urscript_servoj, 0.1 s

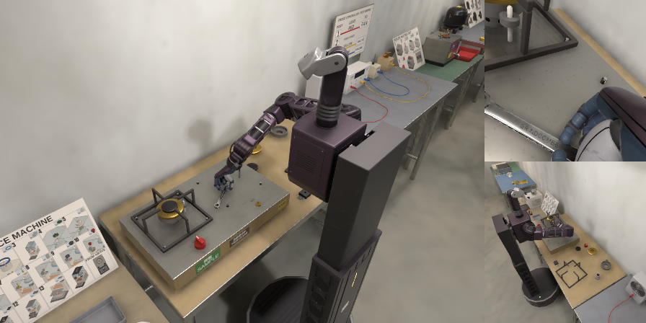R joints 77 17 -112 105 47 -48 86, 399 99 96, -31 17 -93, 87 45 -21, 4, tips 15 25 91, 16 45 92, 5 38 54, -9 35 48, -18 35 44. Torso joints 745. Base. Camera -375 757 1030, 56 -56 -61, -70 -71 0
servoj([1.3522, 0.3017, -1.9509, 1.8356, 0.8175, -0.8298, 1.5075])
rq_move(243)
set_thumb([0.015, 0.025, 0.091])
set_index([0.016, 0.045, 0.092])
set_middle([0.005, 0.038, 0.054])
set_ring([-0.009, 0.035, 0.048])
set_little([-0.018, 0.035, 0.044])
set_torso([0.745])
set_base([0.000, 0.000, 0.0000])

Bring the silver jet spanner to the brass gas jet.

servoj([1.3656, 0.2827, -1.9607, 1.8210, 0.8541, -0.8434, 1.4857])
rq_move(253)
set_thumb([0.015, 0.028, 0.089])
set_index([0.016, 0.040, 0.090])
set_ring([-0.009, 0.036, 0.048])
set_little([-0.018, 0.034, 0.044])
set_base([0.000, 0.000, -0.0001])
